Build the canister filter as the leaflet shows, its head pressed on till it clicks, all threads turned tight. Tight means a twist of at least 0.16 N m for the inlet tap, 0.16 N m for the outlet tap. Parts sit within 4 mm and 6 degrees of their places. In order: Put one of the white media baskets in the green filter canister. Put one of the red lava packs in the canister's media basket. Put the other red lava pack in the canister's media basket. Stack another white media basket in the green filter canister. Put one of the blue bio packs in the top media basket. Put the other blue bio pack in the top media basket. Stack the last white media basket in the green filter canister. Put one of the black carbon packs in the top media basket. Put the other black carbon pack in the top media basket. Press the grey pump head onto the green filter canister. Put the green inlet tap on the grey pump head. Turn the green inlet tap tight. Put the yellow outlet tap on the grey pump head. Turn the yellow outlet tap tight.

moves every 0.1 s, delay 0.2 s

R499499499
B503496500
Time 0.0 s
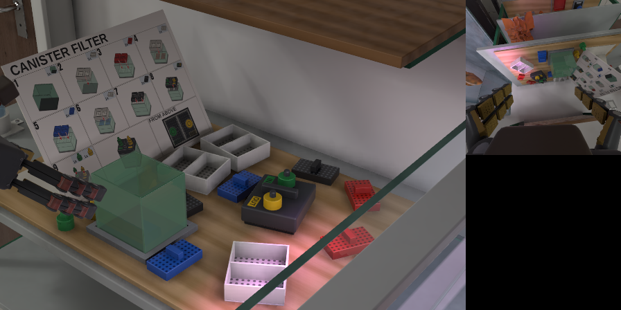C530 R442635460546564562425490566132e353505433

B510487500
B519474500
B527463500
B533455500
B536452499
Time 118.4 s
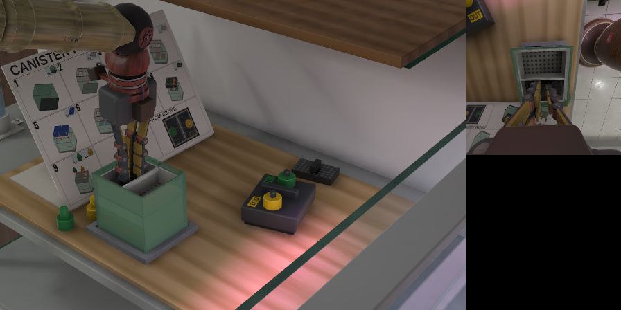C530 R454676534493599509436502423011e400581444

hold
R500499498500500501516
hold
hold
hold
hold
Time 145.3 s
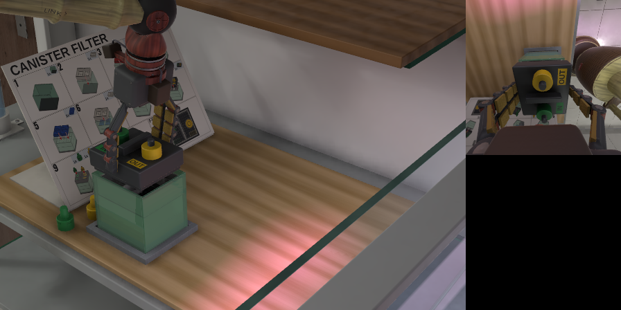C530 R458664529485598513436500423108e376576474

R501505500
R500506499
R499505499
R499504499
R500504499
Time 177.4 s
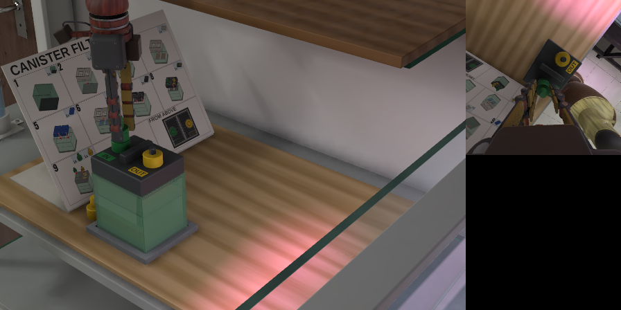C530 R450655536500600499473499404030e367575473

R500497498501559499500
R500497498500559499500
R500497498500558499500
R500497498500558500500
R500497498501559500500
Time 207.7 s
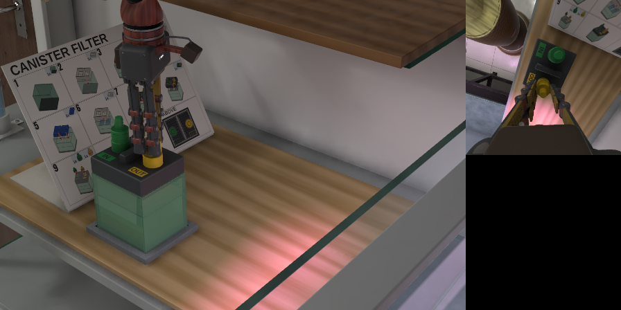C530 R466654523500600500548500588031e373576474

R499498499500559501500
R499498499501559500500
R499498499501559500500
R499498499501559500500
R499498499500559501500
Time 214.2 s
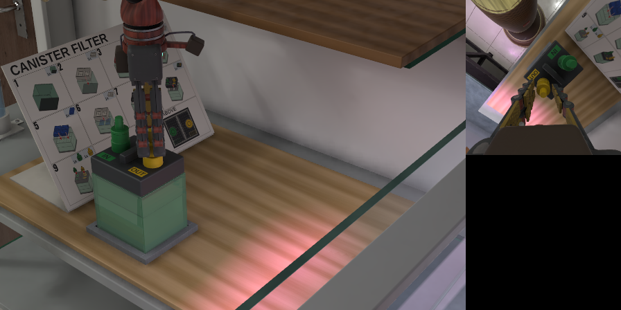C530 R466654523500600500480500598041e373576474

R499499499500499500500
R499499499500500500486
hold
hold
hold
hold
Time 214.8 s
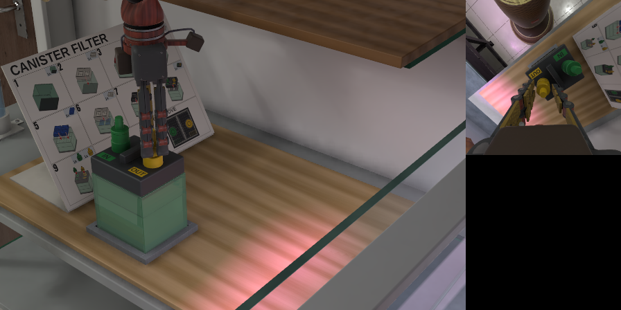C530 R466654523500600500473500596039e373576474

hold
hold
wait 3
R500498499500516500500
R500498499500533500500
R500498499500547500500
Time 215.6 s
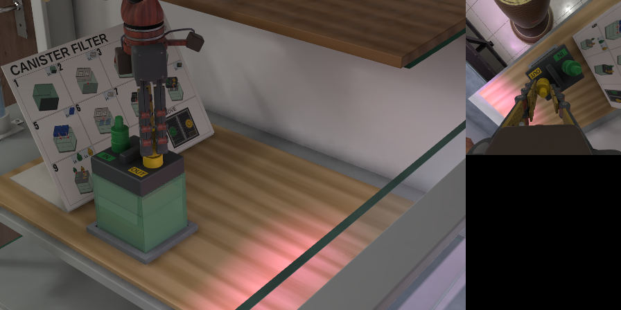C530 R466654523500600500473500596031e373576474

R500498499500554500500
R500498499500558500500
R500498498500558500500
R500498498500558500500
R499498498500559500500
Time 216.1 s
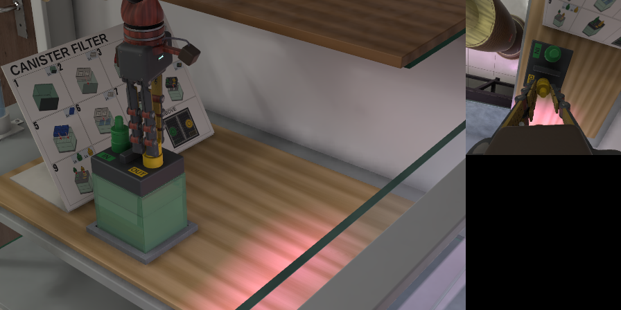C530 R466654523500600500558500582031e373576474

R499498499500559500500
R499498499500559500500
R499498499500558500500
R499498499501558500500
R499498499501559500500
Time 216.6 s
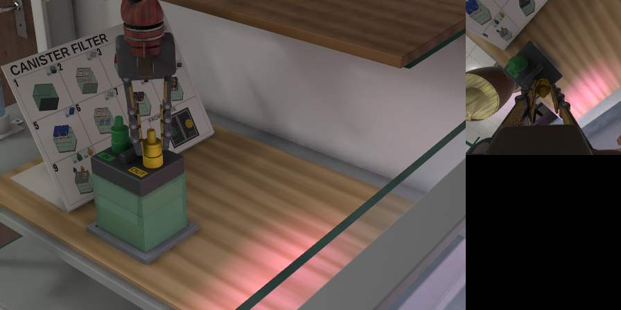C530 R466654523500600499600500493031e373576474

R499498499500559500500
R499498499500559500500
R499498499500559500500
R499498499501559500500
R499497499501558500500
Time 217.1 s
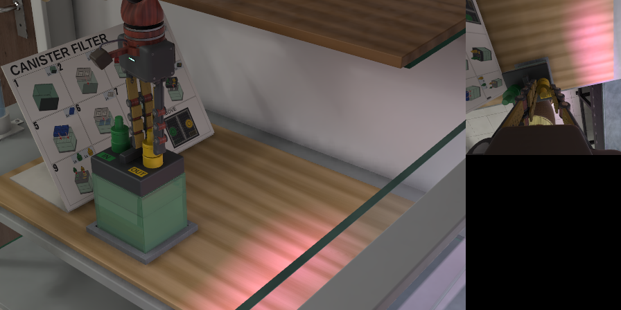C530 R466654523500600499546499411031e373576474

R499497499501558500500
R500497499501559500500
R500497499501559500500
R500497499501559500500
R500497499501558500500
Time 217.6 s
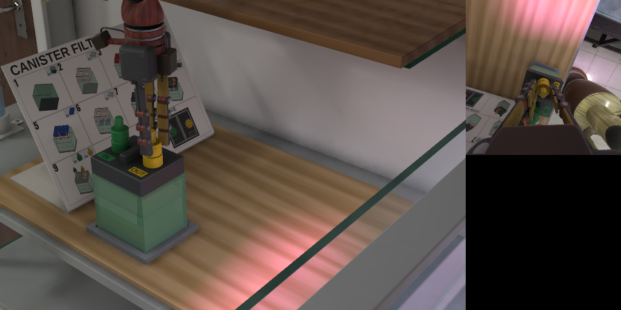C530 R466654523500600499448499415031e373576474

R500497499501558500500
R500497499500559500500
R500497499500559500500
R500497499500559500500
R500497499500557499500
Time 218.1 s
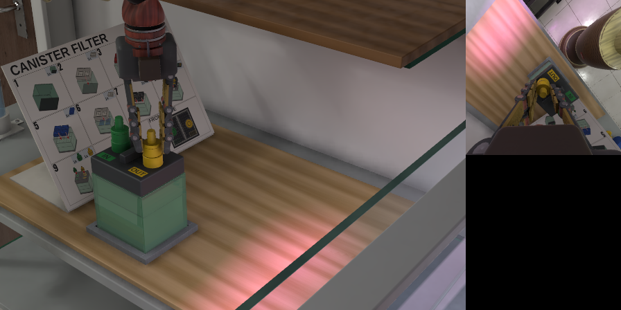C530 R466654523499600500400499500031e373576474

R500497499500549499500
R500497499500539500500
R500497499500523500500
R500497499500509499510
hold
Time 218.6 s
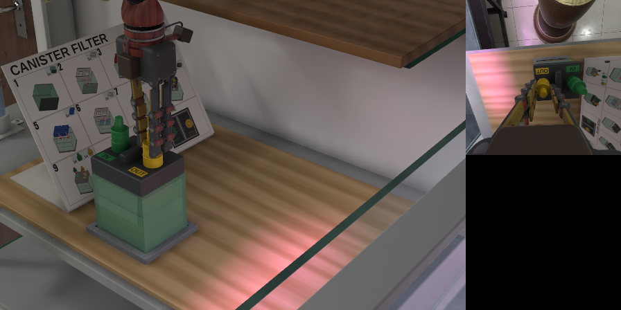C530 R466654523499600500434500575031e373576474

hold
hold
hold
hold
R499499499500497500500
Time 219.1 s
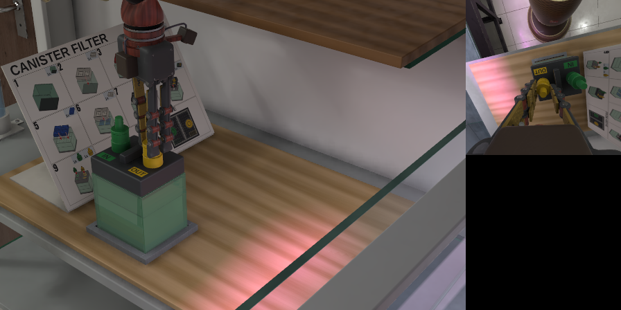C530 R466654523500600500436500577036e373576474

R499499499500485500500
R499499499500471500500
R499499498500458500500
R499499498500451500500
R499498499500447500500
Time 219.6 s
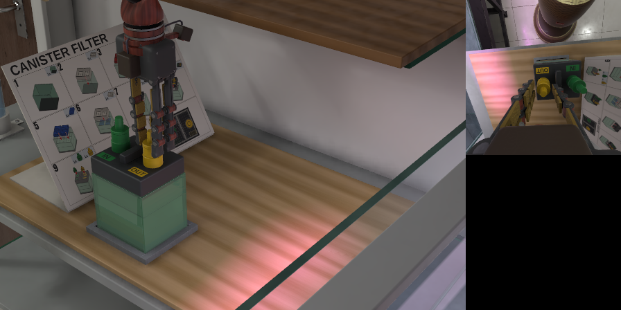C530 R466654523500600500418500557041e373576474

R499498499500446500500
R500499499500446500500
R500499499500447500500
R500499499500447500500
R499498499500447500500
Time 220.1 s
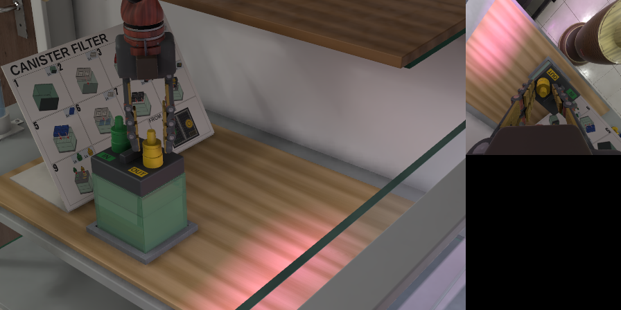C530 R466654523500600500405500469041e373576474

R499498499500446500500
R499498499500446500500
R500499499500447499500
R500499499500447499500
R499499499500447500500
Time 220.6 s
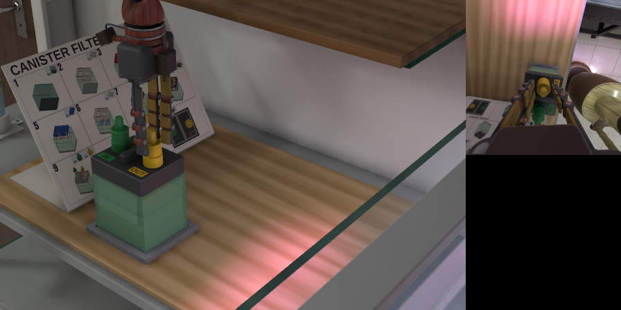C530 R466654523499600500469500405041e373576474

R499498499499446500500
R500499499500446500500
R500498499500448500500
R499499498500455500500
R499498499500465499500
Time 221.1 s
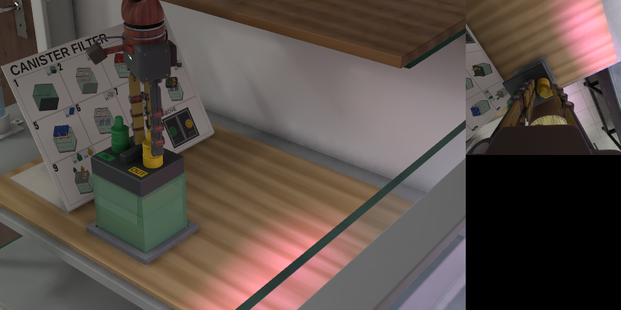C530 R466654524500600500558500419041e373576474

R499499499500480499500
R500498499500492500500
hold
R500499499500500500482
R499499499
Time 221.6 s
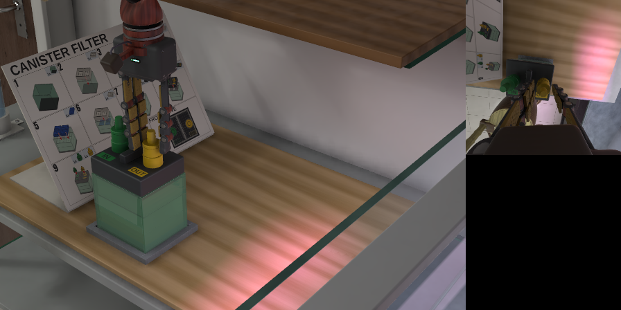C530 R466654523500600499587500450041e373576474

hold
hold
hold
hold
hold
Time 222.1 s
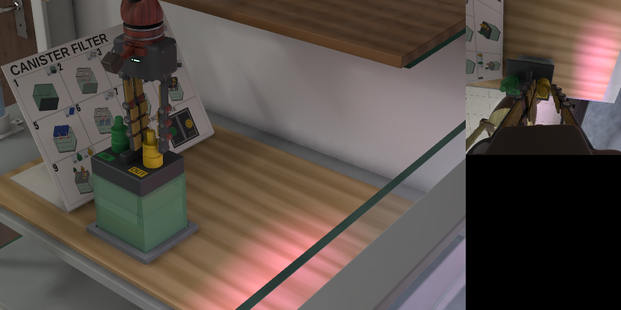C530 R466654523500600499587499450031e373576474

hold
R499499499500503500490
R499499499500515500500
R499499499500529500500
R499498499500541500500
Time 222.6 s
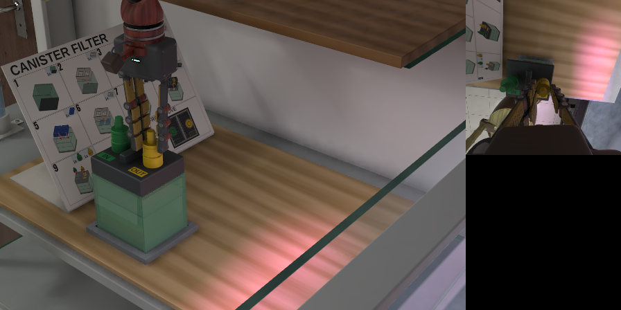C530 R466654523500600499585499447030e373576474

R499498499501549500500
R499498499501553500500
R499498499501553500500
R500498499501553500500
R500498499501553500500
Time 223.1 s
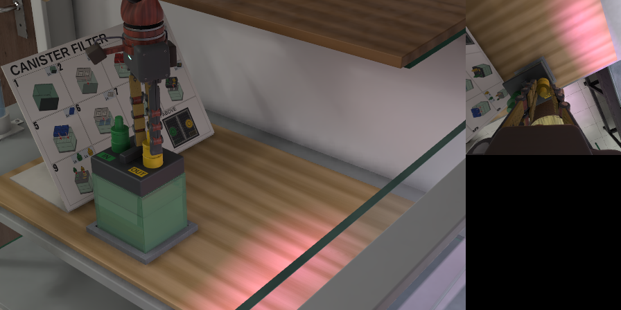C530 R466654523500600499523499403030e373576474

R500498499501553500500
R500498499501553500500
R500498499501554500500
R500498499501554500500
R500498499501553500500
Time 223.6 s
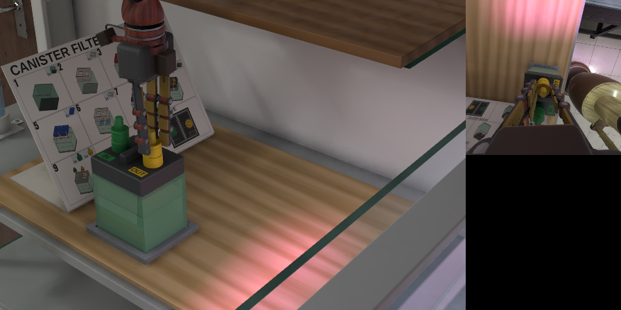C530 R466654523499600499436499423030e374576474

R500498499501551499500
R500498499500544499500
R500498499500535500500
R500498499500525499500
R500498499500519499500
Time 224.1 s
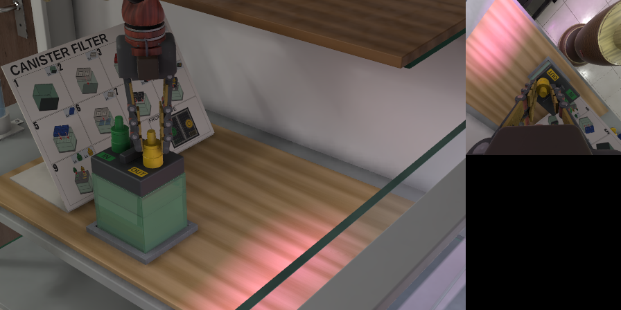C530 R466654523499600500400499498030e374576474

R500498499500515499500
R500498499500512499500
R500498499500507499500
hold
hold
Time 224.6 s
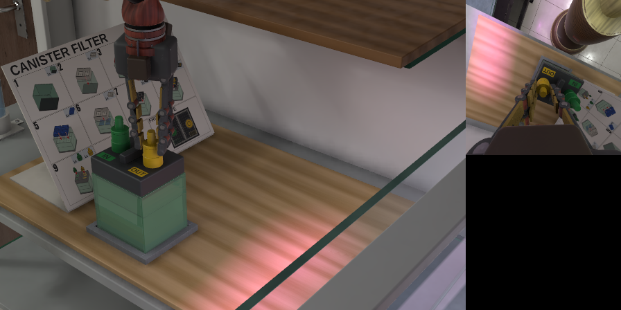C530 R466654523499600500403499526030e374576474

R500498499500501499514
hold
hold
hold
hold
hold
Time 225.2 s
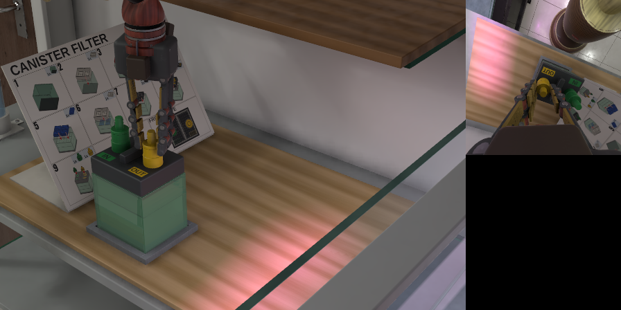C530 R466654524500600500404500527037e373576474

hold
hold
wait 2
R499485498
R498471498501499500536
R494463497502498498500
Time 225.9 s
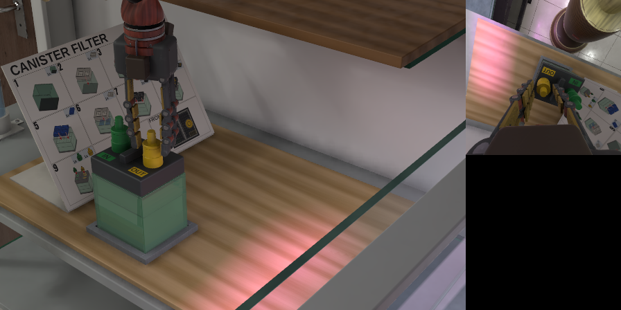C530 R466653523500600500404500527044e373576474

R488466496504496495500
R477473493506491489500
R466482490509487483500
R459487488510485479500
R458489488510484478500
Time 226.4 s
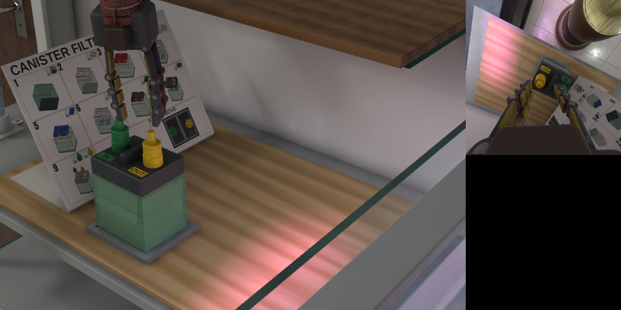C530 R458639521514599509402512516059e356574464

R461490489508485478500
R464492489506486480500
R471492491505489484500
R479494493503492488500
R489497496502496494500
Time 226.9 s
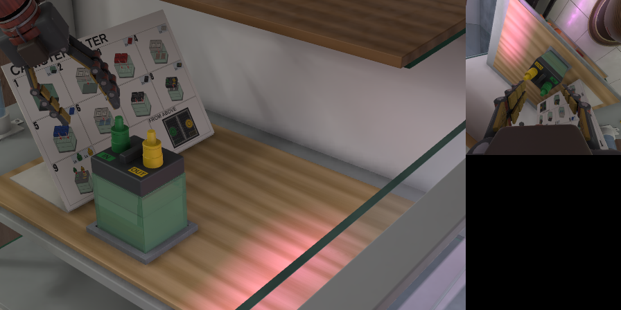C530 R438634517543586528411546496080e320583442

hold
R501499499
hold
hold
R500498498500500500500
